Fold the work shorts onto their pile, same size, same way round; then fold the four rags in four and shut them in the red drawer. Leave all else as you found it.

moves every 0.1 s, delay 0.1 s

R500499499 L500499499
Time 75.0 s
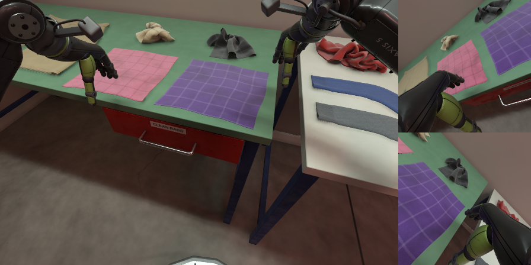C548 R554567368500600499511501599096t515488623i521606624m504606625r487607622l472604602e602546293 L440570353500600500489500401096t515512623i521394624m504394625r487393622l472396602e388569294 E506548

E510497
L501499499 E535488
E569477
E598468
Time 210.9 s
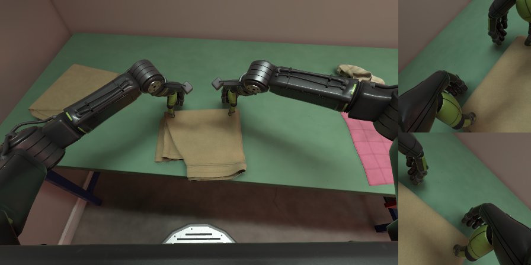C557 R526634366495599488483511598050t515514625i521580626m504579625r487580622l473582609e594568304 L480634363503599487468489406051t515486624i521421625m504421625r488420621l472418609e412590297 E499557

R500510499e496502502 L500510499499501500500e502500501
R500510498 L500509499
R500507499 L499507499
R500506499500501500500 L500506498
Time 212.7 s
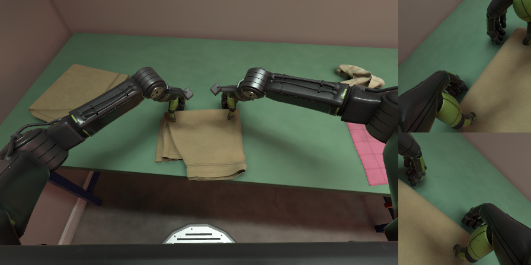C557 R527640366495599487484512598050t515514624i521580626m504579625r487580622l473582609e593569304 L480639363503599486467488406050t515486624i521421625m504421625r488420621l472419609e413591296 E499557

R500500497i500494500m500495500r500495500l500494500 L499501497t500495500r500505500l500506500
R500500497t500504500i500493500m500495500r500495500l500494500 L500500497t500495500i500504500m500504500r500505500l500506500
R500500497t500505500i500493500m500495500r500495500l500494500 L500500497i500504500m500504500r500505500l500506500
R500500497t500505500i500493500m500495500r500495500l500495500 L500500497t500495500i500504500m500504500r500505500l500506500
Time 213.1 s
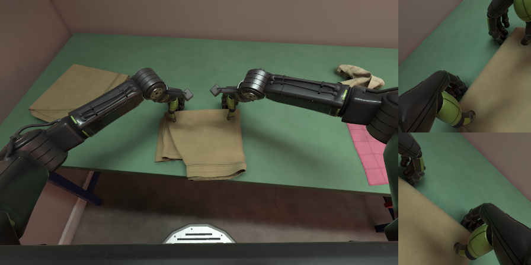C557 R527640365495599487484512598038t515519625i521571626m504572625r488573622l472573609e594570304 L480640362503599486467488406040t515482625i521427625m504427625r488427621l472427609e413591296 E499557

Rt500505500i500493500m500495500r500495500l500495500 L499500497t500495499i500504500m500504500r500505500l500505500
R500499497t500506500i500493500m500495500r500495500l500495500 L499500497t500494499i500504500m500504500r500505500l500505500
Rt500506500i500492500m500495500r500495500l500495500 L500500497t500494500i500504500m500504500r500505500l500505500
R500500497t500507499i500492499m500495500r500495500l500495500 L500500497i500505500m500504500r500505500l500505500
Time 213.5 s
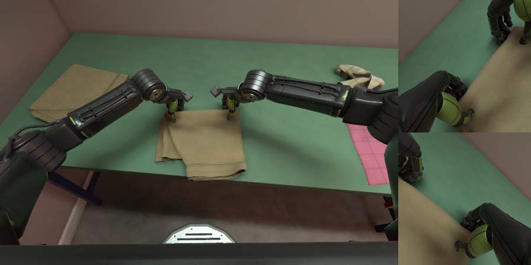C557 R527640364495599487484512598025t515524625i521562626m504565626r488566622l472566609e594570304 L480640361503599486467488406031t515478624i521431625m504432625r488434621l472435609e412592296 E499557

R500500497t500508499i500492499m500495500r500495500l500495500 L500500497t500495500i500505500m500504500r500505500l500504500
R500500497i500492499m500494500r500495500l500495500 L499500497t501494500i500505500m500504500r500505500l500504500
R501500497t500507500m500494500r500495500l500495500 L499501497t501493500i500506500m500504501r500505500l500504500
R501500497i500493499m500494499r500495500l500495500 L500501497t501493500i500506500m500505501r500505500l500504500
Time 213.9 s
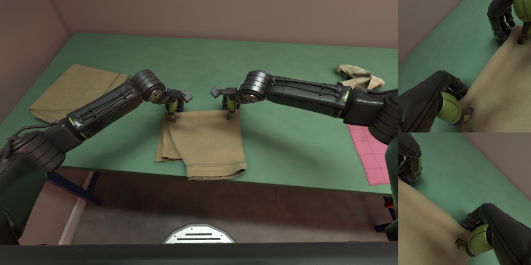C557 R527640363495599487484512598016t515527625i521556626m504560626r488561622l472561609e594570304 L480640361503599486467488406025t515475625i521434626m504436625r488439622l472440609e411592295 E499557

R501500497t500508500i500492499m500494500r500495500l500495500 L500501496t500492499i500507499m500505500r500505500l501504500
R501500497t500503499m500494499r500495500l500495500 L499501496t500497499i500509499m500507499r500505500l501505500
R501500497i499497499m500494500r500494500l500495500 L499501496i500509499m500507499r500505500
R501501496m500493499r500494500l501495500 Li500503499r500505500l500504500
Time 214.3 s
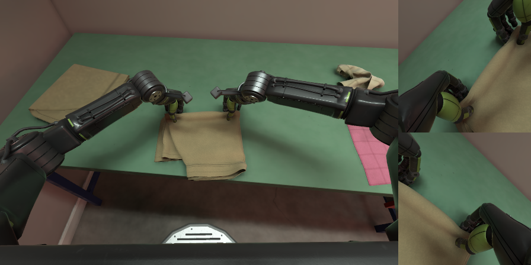C557 R527640362495599487484512598012t515527626i522553627m504555626r487555622l472555609e595570303 L480639360503599486467488406018t515473625i521439626m504442626r488445622l473445609e411592295 E499557

R501501496m500493499r500494500l501495500 L498501496m500506500r500505500l500504500
R501500497t500507499i500496499m500498499r500494499 L498501496m500506499r500506500l500504500
Rt500512498i500493498m500497498 Lm500507499l500503500
Rt500516496i499491497m501497497 Lm500508499
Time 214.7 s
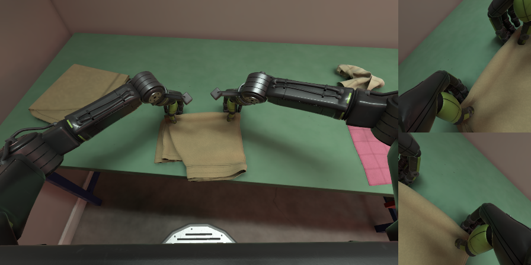C557 R527640362495599487484512598011t516527625i522553626m504552626r487548622l473549609e596570303 L480639359503599486467488406017t515474625i521439626m503446626r487451622l472450609e410592294 E499557

Rm501496498 Lt500492498i500503499m501503498r500499499l500498500
Rt500515496 Lt500487497i500506498m501504497l500498500
Lt500486497i500507498r500499500
hold
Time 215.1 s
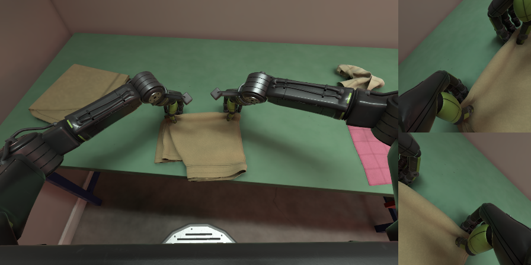C557 R527640362495599487484512598008t516529625i521552626m504552626r487548622l473549609e596570303 L480639359503599486467488406012t516471624i521441625m504447626r487450622l472449609e411592294 E499557

Li499505499
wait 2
Rt500519495i499490497m500495498 Lt500486496i500507497m500506497
Rt501525492i499487495m500493497 Lt501480493i500510496m500508496
Ri499486495 Li499510496l500501500
Rt501524492
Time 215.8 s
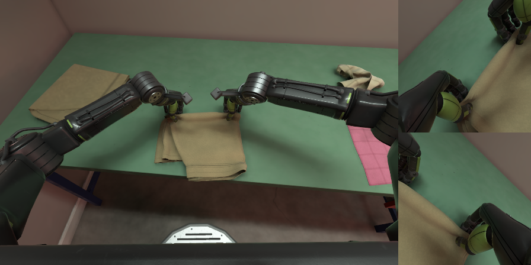C557 R527640362495599487484512598006t516531625i521552626m504551626r487548622l473549609e596570303 L480639359503599486467488406006t516466623i521443625m503447626r487450622l472449609e411592295 E499557

Ri499486494
Rt501525491i498486494m501493496 Li500510497r500501499
Lt501482494m502508497
hold
Rm500493497 Lr500502500
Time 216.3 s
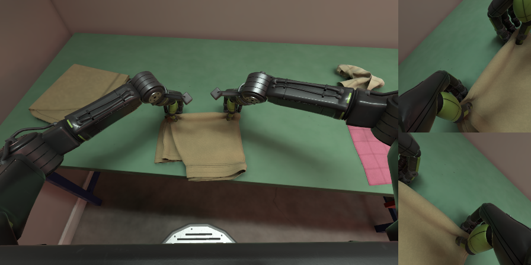C557 R527640362495599487484512598005t516531625i520552626m505551626r487548622l473549609e596570303 L480639359503599486467488406005t516466623i521443625m503447626r487451622l472450609e411592295 E499557

Li499511496m500509496l500501500
R501500499
R501497499501500500500 L499498498501500500500
R501492499502500500500t501524492 L499493498t501481494m501509496
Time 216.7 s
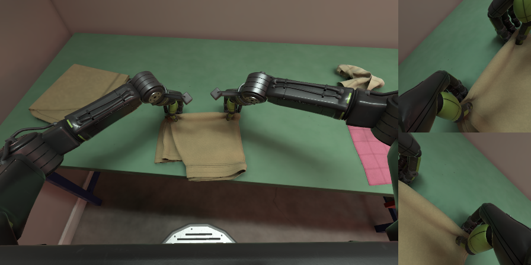C557 R527639361495599487484512598004t516531625i519552626m504550626r487548622l473549609e596570303 L480639359503599487467488406005t516465623i520443625m503448626r487452622l472450609e410592294 E499557

R501486499502500500500 L498487498502500500500
R501481499503500501500 L498482499503500500500i500511496
R502478499504500501500 L499479499504500499500t501481493m501509496
R502477499504500500500e506489499 L499478499504500499500
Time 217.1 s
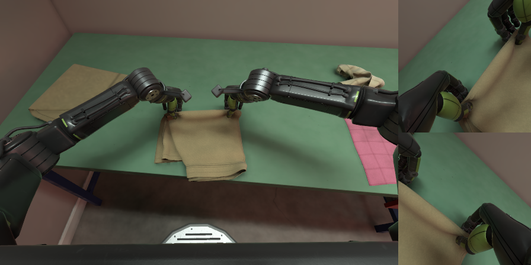C557 R527634361494599490483509598004t517532625i519552626m504550626r487548622l473549609e597568302 L480634359503599489467491406004t517465624i521444625m503448626r487452622l472451609e409591294 E499557

R501477500503500500500e504488500 L498478499503500499500i499511496
R501478500503501500500e505489499 L498478499503500499500m502509496
R501478500504501501500 L499478500503500499500
R502478499504500501500 L499479499503500499500
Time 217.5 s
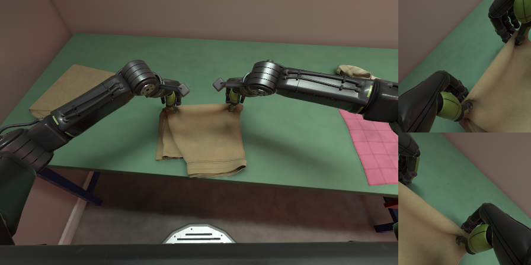C557 R527626361494600495484504599004t517532625i519552626m504550626r487548622l473549609e600564302 L480625358505600494466496406004t517465624i521444625m504449627r487452622l472451609e407589294 E499557

R501481499503500500500 L499481499503500499500t500480493
R501486499502500500500 L499486499
R501491500 L499492500
L499496500i499512496
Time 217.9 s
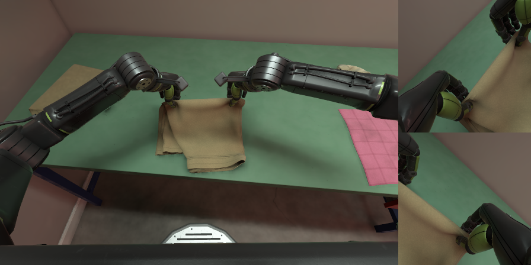C557 R527619361493600499483500599004t517532625i519552626m504550626r487548622l473549609e602562301 L480619359506600497466499406003t517465624i521444625m504449627r487452622l472451609e406587295 E499557

Lm500510495
hold
R500497500
L499498499501499500500t500479492r500501500
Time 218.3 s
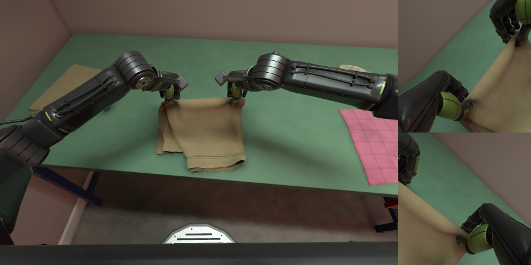C557 R527619361493600498483500599004t517532625i519552626m504550626r487548622l473549609e602561301 L480619358506600497466499406003t517465624i520445626m503449627r487452622l472451609e406586295 E499557

R501496500
R501491499502500500500 L498493499501500499500
R501484498 L498485499502500499500
R500476496504501501500 L499476498504500499500
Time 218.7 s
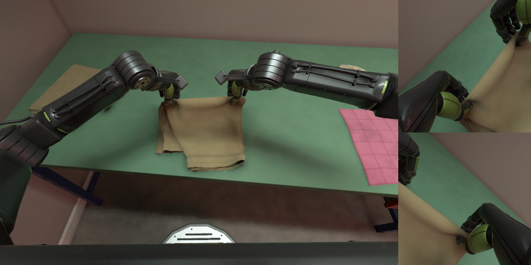C557 R527616361493600500483499599004t517532625i519552626m504550626r487548622l473549609e602560300 L480616358507600499467501406003t517465624i520445626m503449627r487453622l472451609e405586295 E499557

R501470495505501501500 L499470496505500499500
R501466495505500501500 L499467495505500498500
R501465496505500501500e505485497 L499466495505500498500e495487504
R500466496505500501500e505485498 L498466495505500498500e495486504
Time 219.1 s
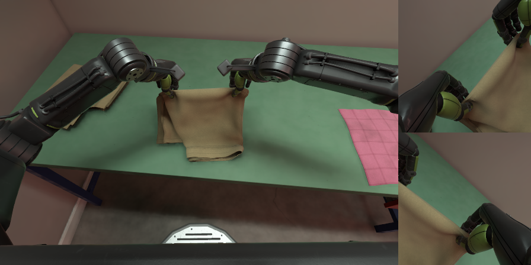C557 R527603359491599507484491598004t517532625i519552626m504550626r487548622l473549609e605556299 L480603357509599506467509406003t517465624i520445626m503449627r487453622l472451609e403582296 E499557

R501466496505500501500e504486497 L498467494504500498500e496489503
R501464497505499501500 L499466494504499499500e498488505
R500462497504497500500 L499463493504497499500
R500461497504497500500 L499462491503496499500
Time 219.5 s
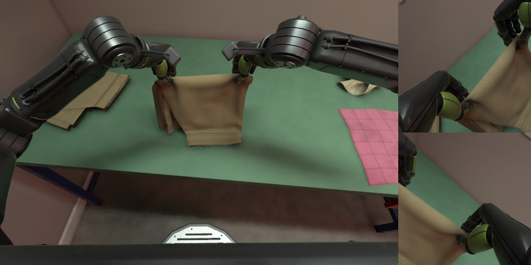C557 R527589358490599513482485597004t517532625i519552626m504550626r487547622l473549609e607549298 L479589355511599513469516406003t517465624i520445626m503449627r487453622l472451609e402576298 E499557

R500461497504497501500 L499462490503496499500
R500466497503496501500 L499466490503497499500
R500472498503496500500 L499473490503496499500
R502480500503494500500 L501482490502494499500
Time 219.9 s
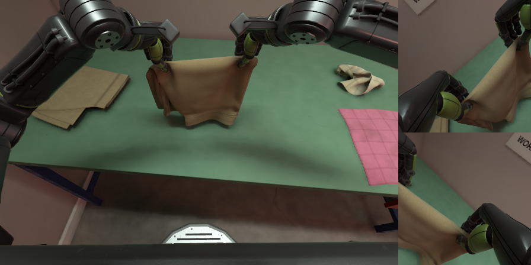C557 R526576358489598518477480595003t517532625i519552626m504550626r487547622l473549609e608545297 L479575352512598518475520405003t517465624i520445626m503449626r487453622l472451609e403570301 E499557

R505487501502491501500 L504489491501491500500
R509491503501489501500 L510493491501489500500
R514493505501489501500 L517494491501489500500
R519494506501489500500i501485494e513500486 L523495490501489500500e528489516
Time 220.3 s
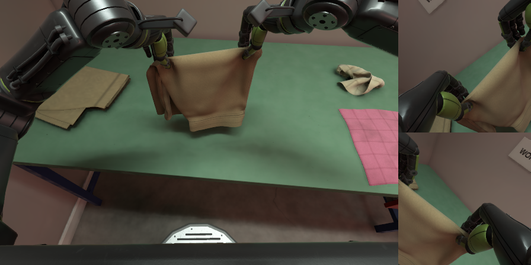C557 R528572359486597517465479591003t517533625i519552626m504550626r487547622l473549609e611545294 L482572349510597521487522403003t517465624i520445626m503449627r487453622l472451609e407569304 E499557

R522495507502489500500e513500485 L528495490501489500500e529480517
R526494509502489501500t500523492 L532495489501489500500m502510496e533472517
R528495510501488501500 L536495489501489500500e538468516
R531496511501488500500 L540496490501489500500e544464514
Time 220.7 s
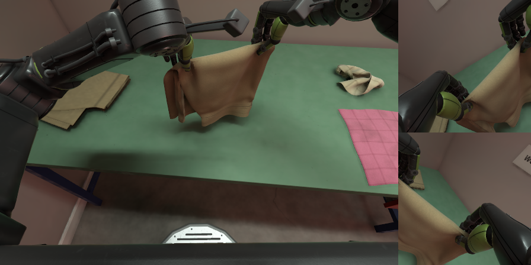C557 R540572363481597515448477582004t518532625i523552626m504550626r487547622l473549609e617546287 L497571344505597523506523403003t517465624i520445625m504449627r487453622l472451609e424558313 E499557

R532497512501489500500e503505495 L542497490501489500500i500512496e546463510
R527498510501491500500e503507496 L535498491501491500500e541469505
R520497507501494500500 L526497493501493499500e531475501
R510499503501497500500 L512498495
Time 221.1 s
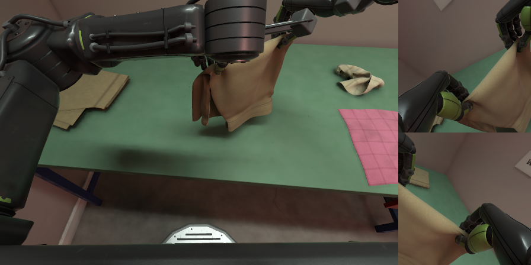C557 R550570367479597514438476575004t519532625i523552626m504550626r487547622l473549609e618547284 L511570342501597525518524405003t517465624i521446626m505449627r487453622l472451609e438546316 E499557

L502497497
L498499499500500500500t500478492
L498499499
hold
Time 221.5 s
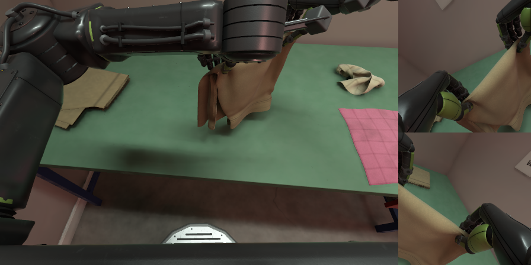C557 R552570368479597514437475574003t519532625i523552626m504550626r487547622l473549609e619548284 L513570341501597525520524405003t517466625i521446626m505449627r487453622l472451609e443542316 E499557

hold
hold
hold
hold
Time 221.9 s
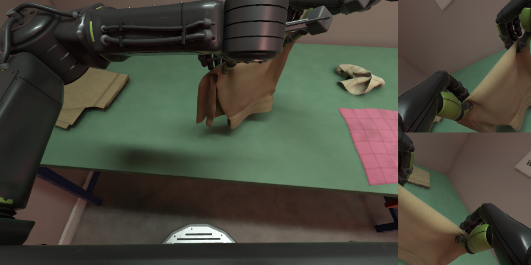C557 R552570368478597514437475574003t519532625i523552626m504550626r487547622l473549609e619548284 L513570341501597525520524405003t517466625i521446626m505449627r487453622l472451609e443542316 E499557

hold
hold
hold
hold
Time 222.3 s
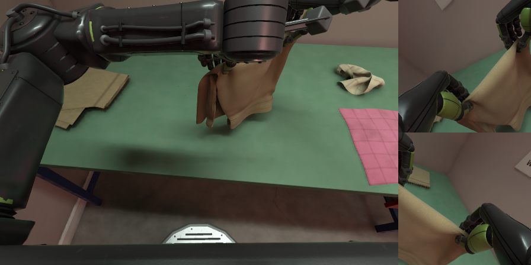C557 R552570368479597514437475574003t519532625i523552626m504550626r487547622l473549609e619548284 L513570341501597525520524405003t517466625i521446626m505449627r487453622l472451609e443542316 E499557

hold
R499498499
hold
hold
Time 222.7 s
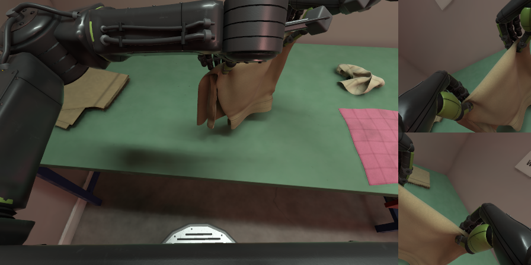C557 R552570368479597514437475574003t519532625i523552626m504550626r487547622l473549609e619548284 L513570341501597525520524405003t517466625i521446626m505449627r487453622l472451609e443542316 E499557

hold
hold
hold
hold
